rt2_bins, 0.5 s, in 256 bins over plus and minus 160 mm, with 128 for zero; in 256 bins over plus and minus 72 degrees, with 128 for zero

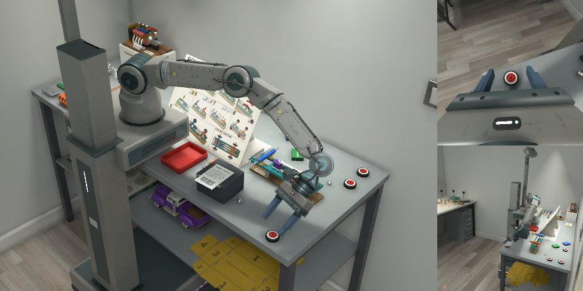R 27 -624 61, -67 21 -71, 29 96 1, 71. Base. Camera -931 -1278 1134, 61 56 -57, 68 -74 0

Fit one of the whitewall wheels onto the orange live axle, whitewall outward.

0 128 128 111 128 128 128 91 128 128 128
